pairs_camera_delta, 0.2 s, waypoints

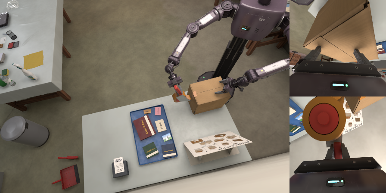R 277 -26 1276, 39 92 -10, 86 -40 -32, 22. L 621 -77 1365, -42 13 90, -48 80 -35, 109. Base. Camera 1492, -10 -45 -89

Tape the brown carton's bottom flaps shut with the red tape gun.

R: position x=+0 y=+1 z=-1 rotation rx=+0.0 ry=-0.4 rz=+0.2 grip=-22 | L: position x=+1 y=+3 z=+6 rotation rx=-0.2 ry=+0.4 rz=+0.3 grip=+1 | base forward=+0 left=+0 turn_left=+0.0
